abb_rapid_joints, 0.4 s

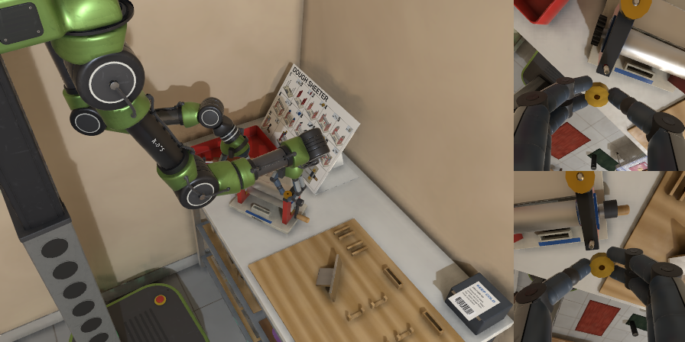R joints 5 15 77 36 -109 69, 532 -196 170, 0 -1 -100, 40 -92 1, 16, tips 0 -16 145, 12 16 146, -12 17 146. L joints -32 0 96 14 -58 158, 449 -32 166, -1 1 -100, 64 -77 -1, 17, tips 0 17 144, 12 -16 146, -12 -18 147. Torso joints 830. Base. Camera -94 -996 1223, 39 61 -69, 84 -55 0
T_ROB_R: MoveAbsJ [4.6,15.2,76.8,36.5,-108.9,68.9], vmax, fine, tool0;
T_ROB_R: g_MoveTo 15.9;
T_ROB_R: Set_thumb [0.0,-16.4,144.5];
T_ROB_R: Set_index [11.5,16.4,146.1];
T_ROB_R: Set_middle [-11.5,16.7,146.5];
T_ROB_L: MoveAbsJ [-31.7,-0.2,95.5,14.0,-58.2,157.9], vmax, fine, tool0;
T_ROB_L: g_MoveTo 16.9;
T_ROB_L: Set_thumb [0.0,17.0,144.2];
T_ROB_L: Set_index [11.5,-15.8,146.0];
T_ROB_L: Set_middle [-11.5,-18.2,146.5];
Set_torso [830.2];
Set_base [0.0,0.0,0.0];

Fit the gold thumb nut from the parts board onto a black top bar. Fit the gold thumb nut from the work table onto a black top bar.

T_ROB_R: MoveAbsJ [3.3,16.3,75.6,36.1,-111.5,65.3], vmax, fine, tool0;
T_ROB_R: g_MoveTo 1.0;
T_ROB_R: Set_thumb [0.0,-5.3,140.2];
T_ROB_R: Set_index [11.5,7.4,143.2];
T_ROB_R: Set_middle [-11.5,5.9,142.6];
T_ROB_L: MoveAbsJ [-30.4,1.0,95.0,15.4,-58.9,155.7], vmax, fine, tool0;
T_ROB_L: g_MoveTo 2.5;
T_ROB_L: Set_thumb [0.0,7.1,140.3];
T_ROB_L: Set_index [11.5,-7.9,143.5];
T_ROB_L: Set_middle [-11.5,-7.3,143.1];
